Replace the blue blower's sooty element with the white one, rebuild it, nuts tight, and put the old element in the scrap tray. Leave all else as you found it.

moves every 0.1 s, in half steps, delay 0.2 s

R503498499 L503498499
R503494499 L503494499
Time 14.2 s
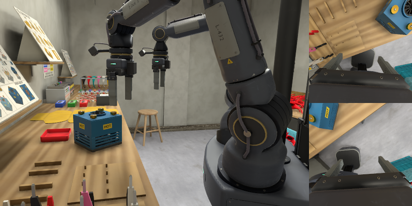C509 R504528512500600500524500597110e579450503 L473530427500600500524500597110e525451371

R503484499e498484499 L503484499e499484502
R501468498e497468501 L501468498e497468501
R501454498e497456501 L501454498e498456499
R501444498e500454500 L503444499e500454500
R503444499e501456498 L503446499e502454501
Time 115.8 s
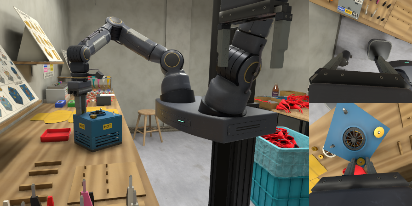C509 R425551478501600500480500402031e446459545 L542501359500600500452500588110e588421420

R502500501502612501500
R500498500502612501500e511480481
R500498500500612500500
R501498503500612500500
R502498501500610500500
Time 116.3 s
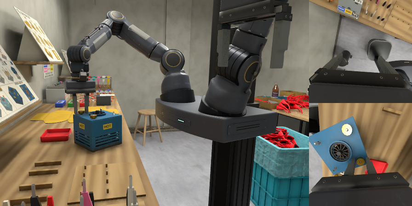C509 R425551478500600500410500457031e449453541 L542501359500600500452500588110e588421420

R502498501500610500500
R502498501500610500500e509484482
R501498503500610500500
R501500503500612500500
R502500501500612500500
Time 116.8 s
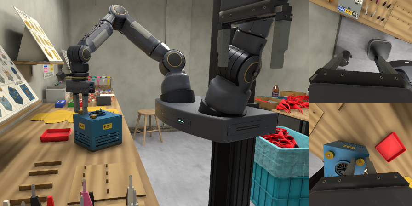C509 R425551478500600500414500551031e452447536 L542501359500600500452500588110e588421420

R502498501500610500500
R502498501500610500500
R501498503500612500500e511488481
R501498503500612500500
R501498503500610500500
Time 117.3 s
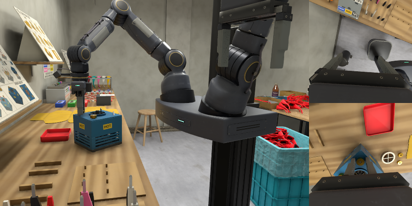C509 R425551478500600500495500600031e456442529 L542501359500600500452500588110e588421420

R500498500500608500500
R500498500500588500500
R502498501500546500500
hold
hold
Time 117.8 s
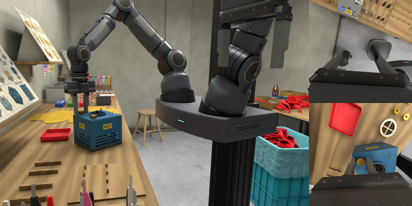C509 R425551478500600500577500563031e460439523 L542501359500600500452500588110e588421420

hold
R501498503500498500479
hold
hold
hold
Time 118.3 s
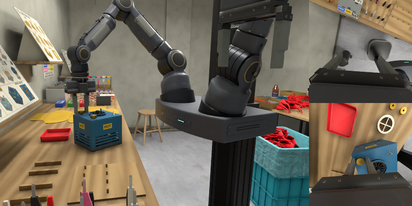C509 R425551478501600500581499559031e460439523 L542501359500600500452500588110e588421420

hold
hold
R502500501500478500500
R502500501500436500500
R502500501498402499500e483516528
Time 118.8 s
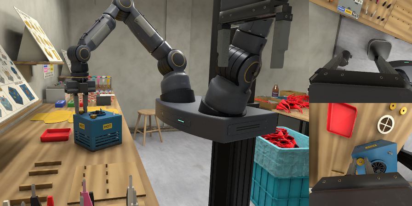C509 R425551478501600500580499560022e460439523 L542501359500600500452500588110e588421420

R501500503498388499500
R501500503498390499500
R501500503499388502500
R502500501497390501500
R502500501498388499500e482522527
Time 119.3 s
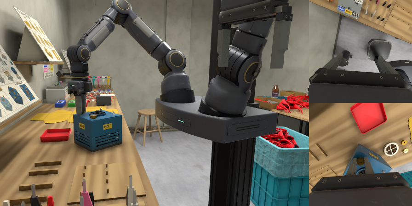C509 R425551478501600500506500600022e457442529 L542501359500600500452500588110e588421420

R502500501500388500500
R501500503500388500500
R501500503500390500500
R501500503500390500500e483524524
R501500503500390500500
